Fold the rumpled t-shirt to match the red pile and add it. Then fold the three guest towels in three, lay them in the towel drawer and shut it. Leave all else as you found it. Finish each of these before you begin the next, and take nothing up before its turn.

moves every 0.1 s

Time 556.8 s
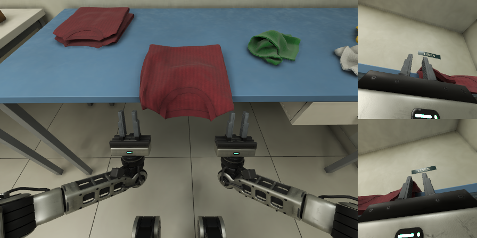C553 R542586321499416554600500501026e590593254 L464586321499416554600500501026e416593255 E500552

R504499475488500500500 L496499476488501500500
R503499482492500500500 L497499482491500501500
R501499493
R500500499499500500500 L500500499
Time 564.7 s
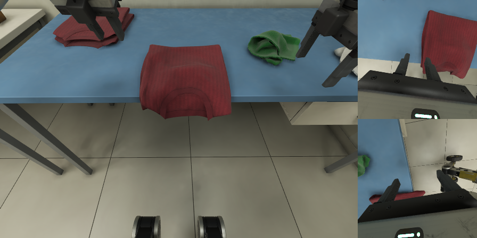C553 R577557330506600504512504401096e618529277 L459547348503589545600500493040e404536293 E500552

R502502494496508505500 L500499495498501500500
L500500499
R500500500500500500500
hold
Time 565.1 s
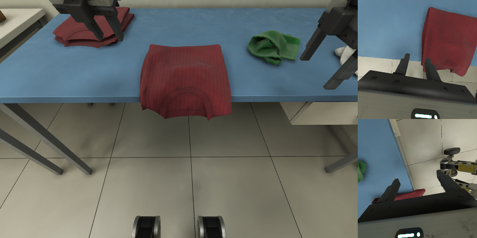C553 R577557328500600500502500400096e619528275 L459547347503591542600500492040e403534293 E500552

hold
B501500504
B501500512
B500500522
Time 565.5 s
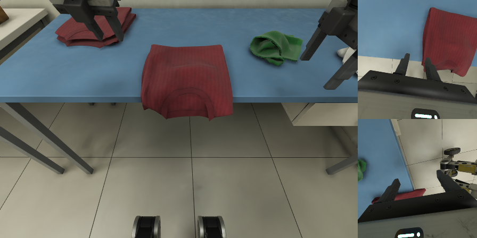C553 R577557328500600500502500400096e619528275 L459547347503591542600500492040e403534293 E500552

R499500500 L499500499 B500500530
B500500538
R499500501 B500500545
L499500500 B500500552
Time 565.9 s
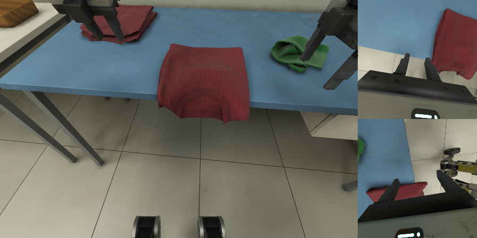C553 R577557328500600500502500400096e619528276 L459547347503590542600500492040e403535292 E500552

B500500559
B500500565
B500500569
R499500500 B500500573
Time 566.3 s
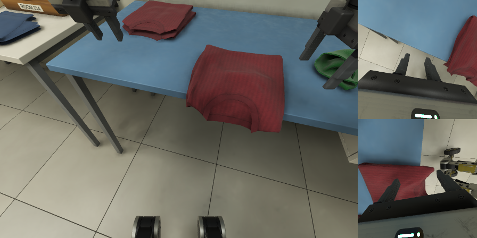C553 R577557328500600500502500400096e619528276 L458547347503590542600500492040e403535292 E500552

B500500576
L499500500 B500500578
B500500580
B500500580
